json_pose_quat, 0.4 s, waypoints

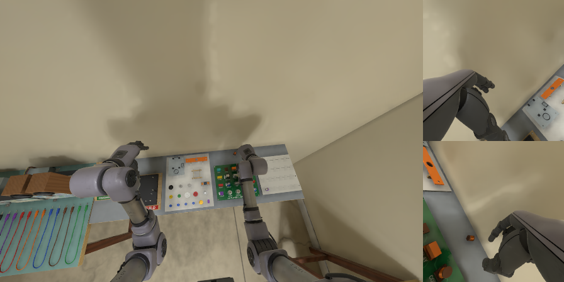R 495 -229 121, 16 -25 -96, 93 36 6, 19, tips 15 22 124, 23 70 126, 5 43 74, -11 40 66, -27 38 60. L 427 265 373, 7 6 -100, -99 15 -6, 96, tips 15 12 123, 26 -105 124, 5 -106 125, -16 -106 122, -40 -102 103. Base. Head -6 64. Camera 221 -6 930, 43 -4 -90, -10 -100 0
{"right": {"position": [0.495, -0.229, 0.121], "rotation": [0.138, 0.561, 0.814, -0.057], "gripper": 0.019, "thumb": [0.015, 0.022, 0.124], "index": [0.023, 0.070, 0.126], "middle": [0.005, 0.043, 0.074], "ring": [-0.011, 0.040, 0.066], "little": [-0.027, 0.038, 0.060]}, "left": {"position": [0.427, 0.265, 0.373], "rotation": [0.045, -0.651, 0.758, 0.002], "gripper": 0.096, "thumb": [0.015, 0.012, 0.123], "index": [0.026, -0.105, 0.124], "middle": [0.005, -0.106, 0.125], "ring": [-0.016, -0.106, 0.122], "little": [-0.040, -0.102, 0.103]}, "base": [0.000, 0.000, 0.000], "head": [-0.099, 1.122]}

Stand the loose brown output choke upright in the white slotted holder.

{"right": {"position": [0.537, -0.209, 0.101], "rotation": [0.189, 0.443, 0.876, -0.036], "gripper": 0.013, "thumb": [0.015, 0.026, 0.124], "index": [0.022, 0.068, 0.125], "middle": [0.005, 0.044, 0.074], "ring": [-0.011, 0.040, 0.067]}, "left": {"position": [0.428, 0.265, 0.373]}}
